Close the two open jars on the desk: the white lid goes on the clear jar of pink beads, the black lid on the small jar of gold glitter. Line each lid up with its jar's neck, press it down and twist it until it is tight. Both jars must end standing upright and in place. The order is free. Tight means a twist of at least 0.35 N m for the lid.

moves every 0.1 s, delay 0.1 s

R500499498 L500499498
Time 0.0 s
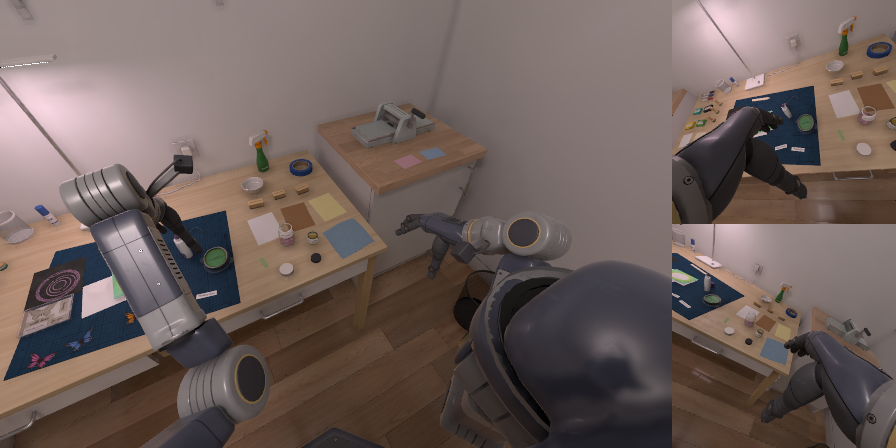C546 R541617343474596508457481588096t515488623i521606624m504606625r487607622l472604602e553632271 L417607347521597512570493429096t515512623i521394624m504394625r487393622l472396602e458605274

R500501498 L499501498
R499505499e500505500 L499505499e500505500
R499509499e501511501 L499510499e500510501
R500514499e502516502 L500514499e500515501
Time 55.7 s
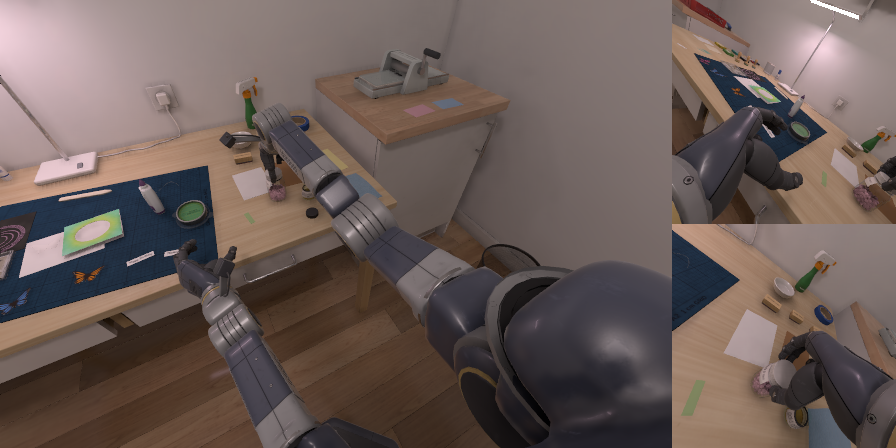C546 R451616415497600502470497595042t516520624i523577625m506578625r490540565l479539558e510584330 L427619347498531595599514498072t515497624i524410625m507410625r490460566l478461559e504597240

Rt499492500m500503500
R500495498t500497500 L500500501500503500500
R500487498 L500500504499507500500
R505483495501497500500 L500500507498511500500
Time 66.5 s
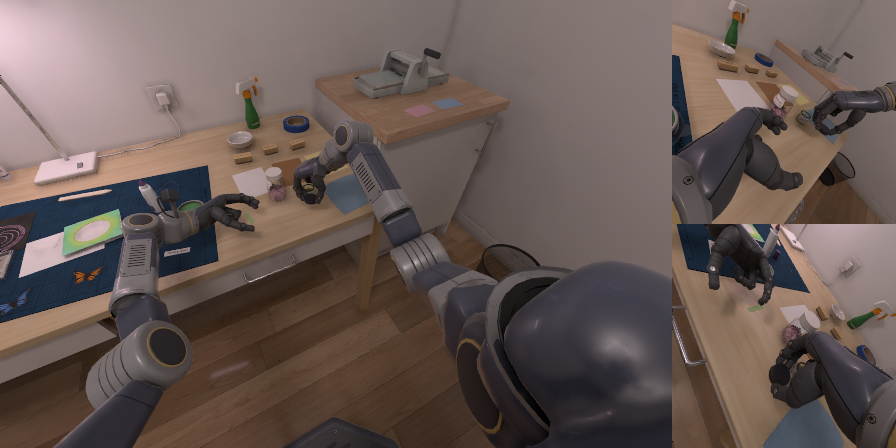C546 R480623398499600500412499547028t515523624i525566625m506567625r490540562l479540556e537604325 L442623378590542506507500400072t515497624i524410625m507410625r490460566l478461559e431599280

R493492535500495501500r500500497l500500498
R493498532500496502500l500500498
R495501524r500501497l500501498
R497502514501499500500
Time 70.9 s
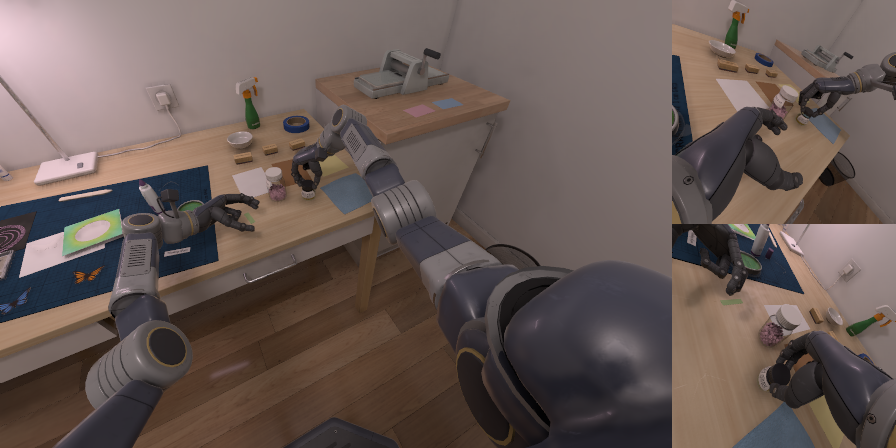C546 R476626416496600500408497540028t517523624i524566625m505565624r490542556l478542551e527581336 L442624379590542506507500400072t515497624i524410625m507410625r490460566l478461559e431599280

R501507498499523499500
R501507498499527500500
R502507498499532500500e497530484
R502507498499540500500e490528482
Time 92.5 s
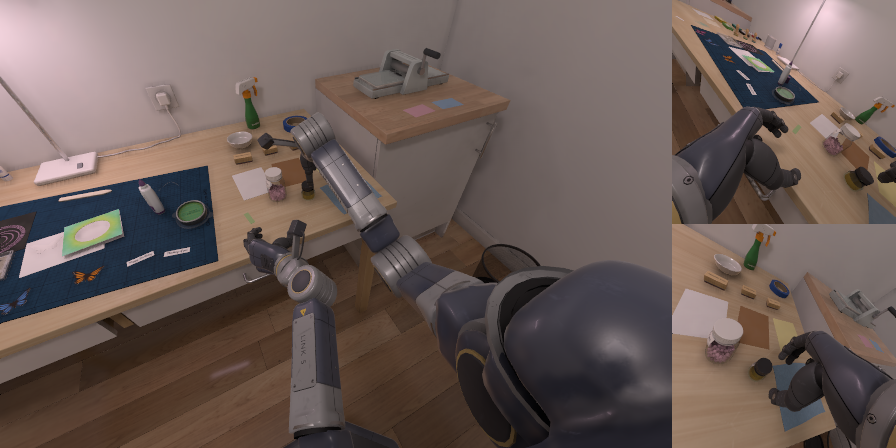C546 R481610405494599515500485599048t515515624i524578625m506578625r490540566l478539560e528604323 L459623362502542591600500498061t515491624i523415625m506415625r490460565l478461560e496608238

R512475469510494502500
R511479470509495502500
R509483475507496502500
R507487482506497501500
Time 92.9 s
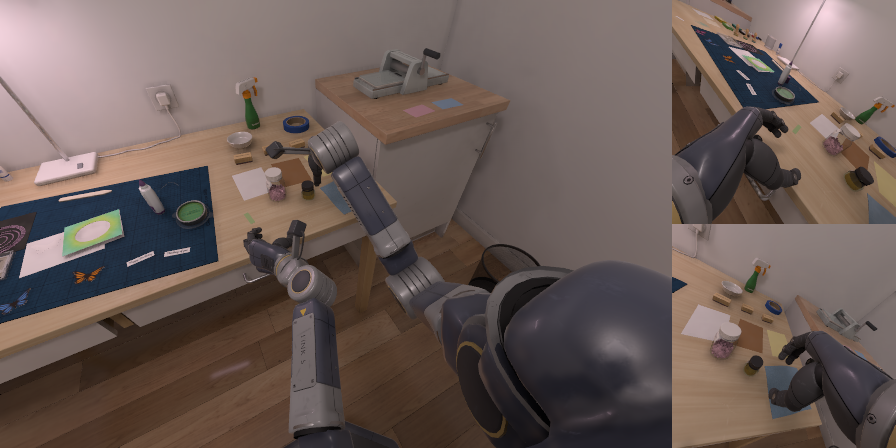C546 R486600393489595529493470595048t515515624i524578625m506578625r490540566l478539560e535613317 L459624362502542591600500498061t515491624i523415625m506415625r490460565l478461560e496608238

R503493490503498500500
R500498496
hold
hold
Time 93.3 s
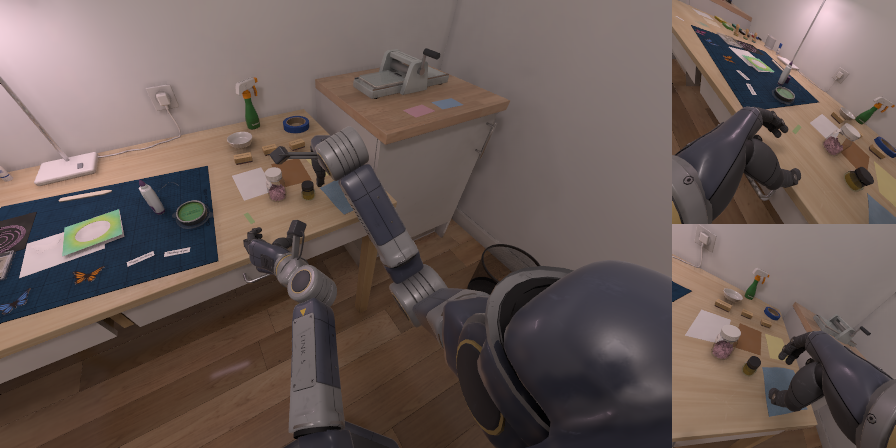C546 R487597390488594532491467594048t515515624i524578625m506578625r490540566l478539560e537615314 L459624362502542591600500498061t515491624i523415625m506415625r490460565l478461560e496608238

hold
hold
hold
hold
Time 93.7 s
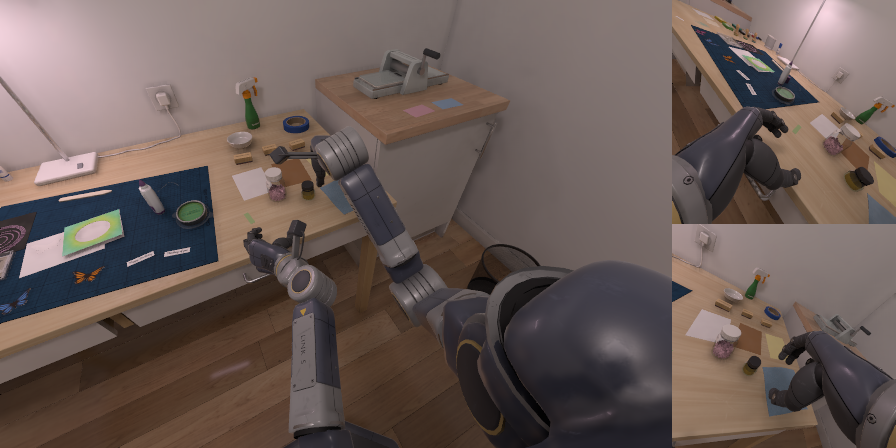C546 R487597390488594532491467594048t515515624i524578625m506578625r490540566l478539560e537615314 L459624362502542591600500498061t515491624i523415625m506415625r490460565l478461560e496608238

hold
hold
hold
hold
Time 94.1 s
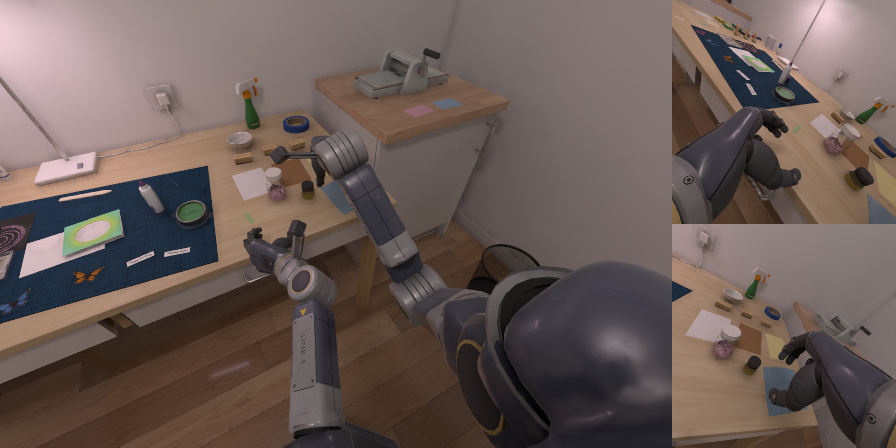C546 R487597390488594532491467594048t515515624i524578625m506578625r490540566l478539560e537615314 L459624362502542591600500498061t515491624i523415625m506415625r490460565l478461560e496608238

hold
hold
hold
hold
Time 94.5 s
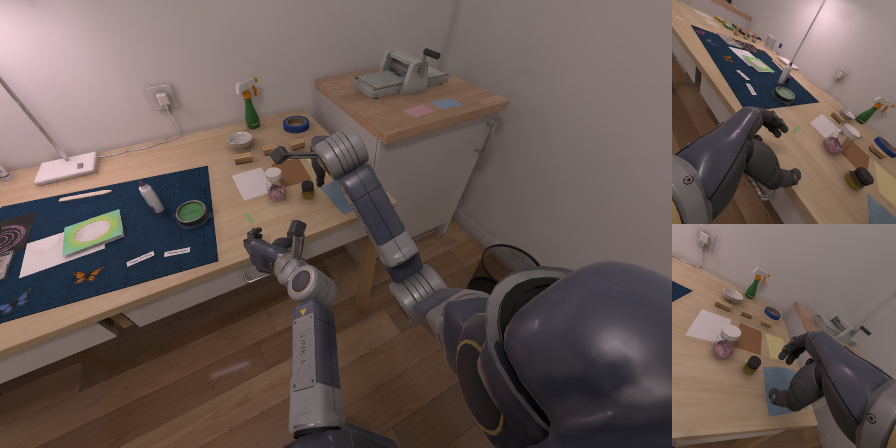C546 R487597390488594532491467594048t515515624i524578625m506578625r490540566l478539560e537615314 L459624362502542591600500498061t515491624i523415625m506415625r490460565l478461560e496608238

hold
hold
hold
hold
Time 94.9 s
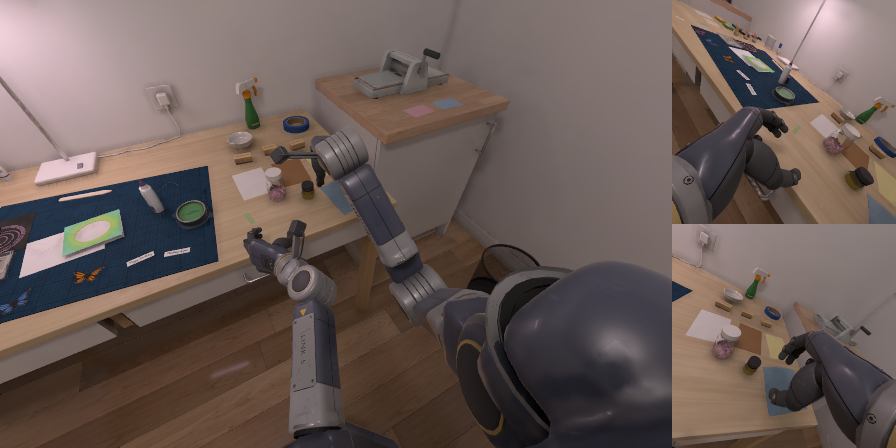C546 R487597390488594532491467594048t515515624i524578625m506578625r490540566l478539560e537615314 L459624362502542591600500498061t515491624i523415625m506415625r490460565l478461560e496608238

hold
hold
hold
hold
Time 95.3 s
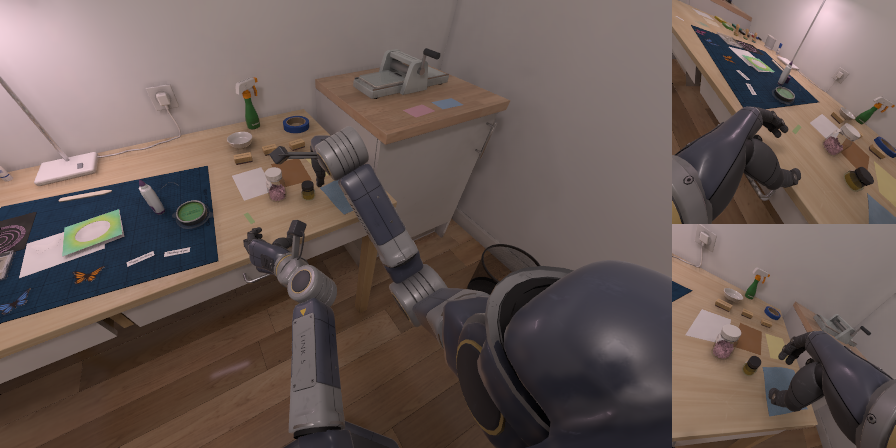C546 R487597390488594532491467594048t515515624i524578625m506578625r490540566l478539560e537615314 L459624362502542591600500498061t515491624i523415625m506415625r490460565l478461560e496608238

hold
hold
hold
hold
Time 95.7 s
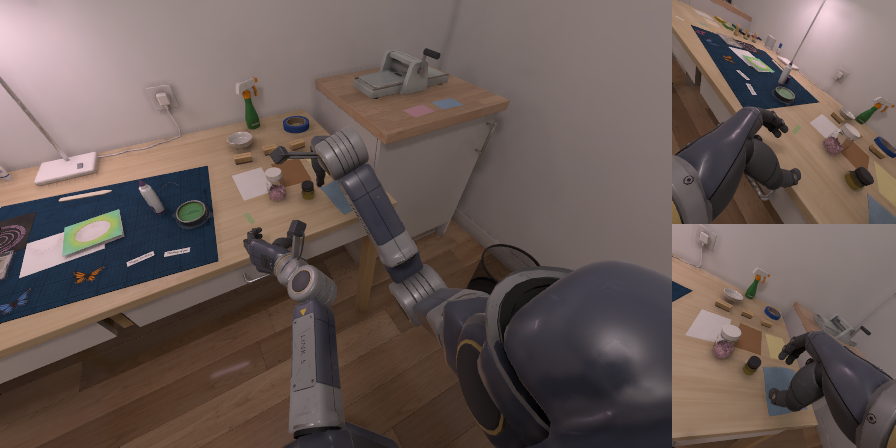C546 R487597390488594532491467594048t515515624i524578625m506578625r490540566l478539560e537615314 L459624362502542591600500498061t515491624i523415625m506415625r490460565l478461560e496608238

done
